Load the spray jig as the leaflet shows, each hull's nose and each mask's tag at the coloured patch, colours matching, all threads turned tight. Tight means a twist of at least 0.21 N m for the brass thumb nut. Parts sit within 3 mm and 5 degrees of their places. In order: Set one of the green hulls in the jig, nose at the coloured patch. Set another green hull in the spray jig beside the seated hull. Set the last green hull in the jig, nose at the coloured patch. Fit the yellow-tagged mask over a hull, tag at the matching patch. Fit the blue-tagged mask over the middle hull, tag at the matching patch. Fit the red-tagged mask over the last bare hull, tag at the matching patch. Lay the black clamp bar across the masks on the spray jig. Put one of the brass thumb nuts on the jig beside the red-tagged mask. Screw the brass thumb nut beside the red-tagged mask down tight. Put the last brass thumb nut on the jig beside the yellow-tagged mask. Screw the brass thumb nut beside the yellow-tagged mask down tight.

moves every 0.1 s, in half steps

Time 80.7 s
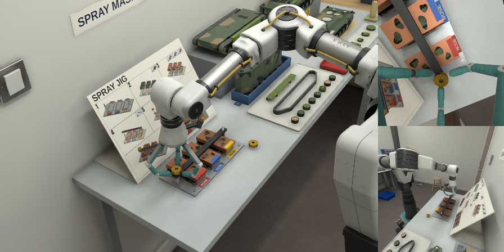C538 R479729485500600500503500400040t500474667i522513668m477513668e559633525

R500498498500348500500e500512502
R500498498500350500500
R500496496500350500500e500514502
R500498496500350500500e500514502
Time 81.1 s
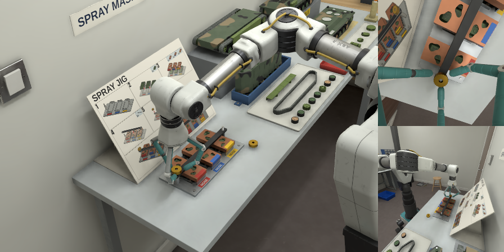C538 R479729485500600500580500440040t500474667i522513668m477513668e560635525

R500498496500348500500t500503500i498498500m502499500
R500498498500348500500t500505500i496497500m504497500e502510502
R500496498500356500500i496497500
R500496498500398500500t500505500i496498500m504498500
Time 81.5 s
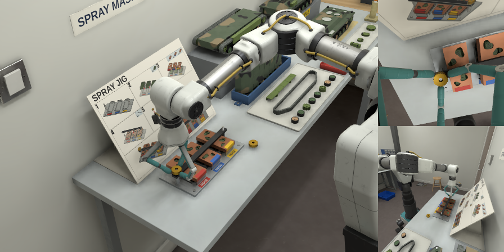C538 R479728485500600500597500525031t500478667i519511667m481511667e560637525

Rt500501500i499499500m501500500
Rt500503498i496498498m504498498
Rt500505497i494496497m506497497
Ri494497497
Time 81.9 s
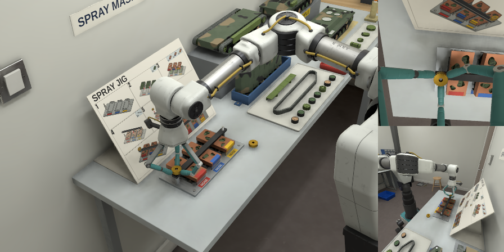C538 R479729485501600500588499547026t500480667i517509667m483510667e560637525

Rt500506497i494497497m506497497
R500498498500526502500t500506498
R500498498500574502500e500494500
R500498498500618500500t500505498m505496498
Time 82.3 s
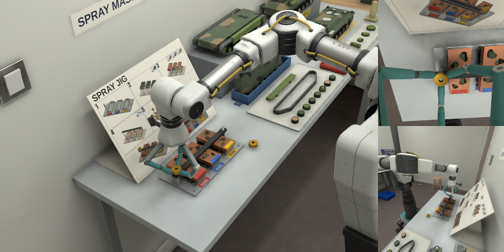C538 R479729485500600500597500524025t500481667i517509667m484510667e560637526

R500498498500642500500e496488496
R500498498500648500500
R500498498500650500500e500486498
R500498498500652500500
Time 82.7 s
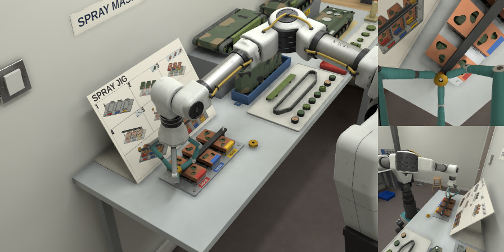C538 R479729485500600500581500441025t500481667i516510667m483510667e560635525

R500498498500652500500
R500498498500652500500e496490496
R500498498500652500500
R500498498500652498500e496484494
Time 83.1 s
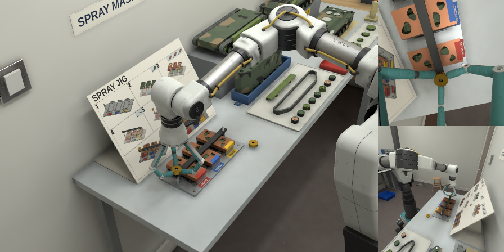C538 R479729485500600500503500400025t500481667i516510667m483510667e560633525

R500498498500650498500
R500498498500650500500e496484494
R500498498500652500500
R500498498500652500500e496486494
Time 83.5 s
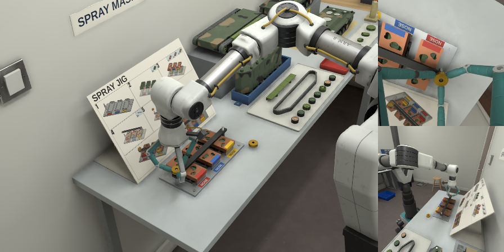C538 R479729485500600500424500435025t500481667i516510667m484510667e559630524

R500498498500652500500
R500498498500652500500e497480492
R502498498500652500500
R500498498500650500500e497476490
